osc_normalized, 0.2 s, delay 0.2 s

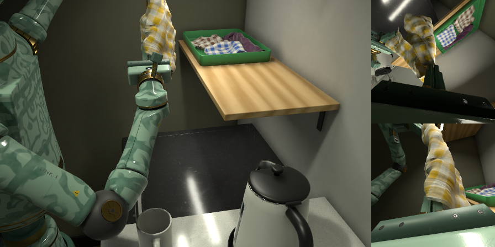R 423 117 437, 6 91 42, 100 -7 0, 2. L 442 177 623, 68 0 -73, 58 61 54, 2. Base. Camera 348 -768 679, 18 86 -48, 98 -21 -1

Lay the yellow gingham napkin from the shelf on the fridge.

[-0.002, -0.025, 0.012, -0.044, -0.004, 0.000, 1.00, 0.001, 0.015, -0.009, 0.003, 0.014, -0.016, 1.00, 0.000, 0.000, 0.000]
